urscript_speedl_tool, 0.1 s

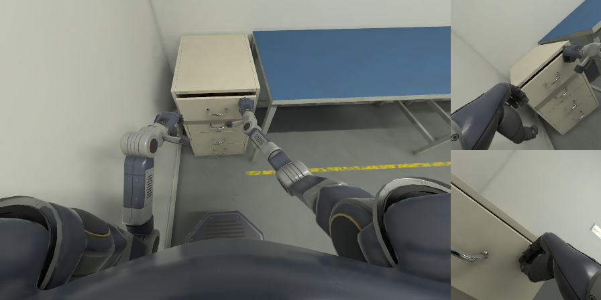R 90 634 655, -6 71 70, -5 -71 71, 0, tips 14 42 123, 22 51 126, 4 50 124, -13 51 122, -28 53 109. L -187 493 375, 3 95 31, -9 31 -95, 53, tips 15 -13 124, 21 -81 125, 4 -81 125, -12 -81 121, -28 -83 110. Base. Head -3 60. Camera 759, 0 87 49, 100 0 0

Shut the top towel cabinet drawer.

speedl(in_tool([-0.002, 0.032, 0.023, 0.00, 0.00, 0.00]), a=5) # right
rq_move(255) # right
set_thumb([0.000, 0.000, 0.000]) # right
set_index([0.000, 0.000, 0.000]) # right
set_middle([0.002, -0.010, -0.006]) # right
set_ring([0.000, 0.000, 0.000]) # right
set_little([0.000, 0.000, 0.000]) # right
speedl(in_tool([0.000, 0.000, 0.000, 0.00, 0.00, 0.00]), a=5) # left
rq_move(115) # left
set_thumb([0.000, 0.000, 0.000]) # left
set_index([0.000, 0.000, 0.000]) # left
set_middle([0.000, 0.000, 0.000]) # left
set_ring([0.000, 0.000, 0.000]) # left
set_little([0.000, 0.000, 0.000]) # left
set_base([0.000, 0.000, 0.00])
set_head([0.00, 0.00])
